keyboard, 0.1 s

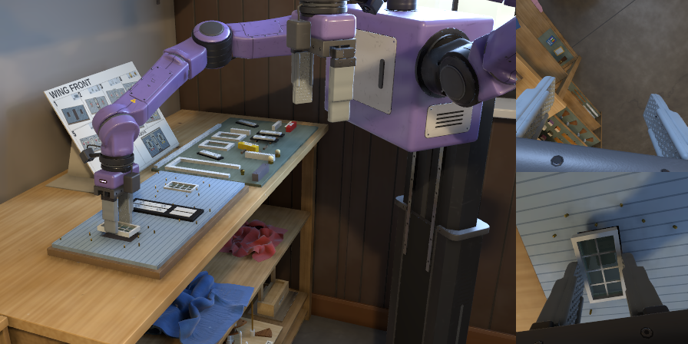R -301 543 1077, -6 100 -6, 36 7 93, 42. L 85 204 769, 0 100 0, 39 0 -92, 94. Base. Camera 600, 0 37 93, 100 1 0

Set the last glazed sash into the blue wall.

R> f3 x10
